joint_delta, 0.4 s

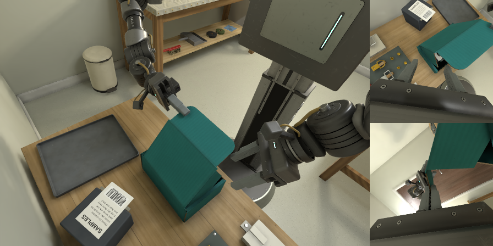R joints 73 51 -109 109 18 25 -3, 497 -91 1051, 14 99 0, -33 4 -94, 2. L joints 106 36 -112 121 -41 -15 -67, 539 108 1048, 39 -46 -80, -82 -57 -7, 64. Torso joints 781. Base. Camera 815 157 1468, -52 -40 -75, -68 73 8

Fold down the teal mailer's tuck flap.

R491492471491530504301498 L508494497404509700261516
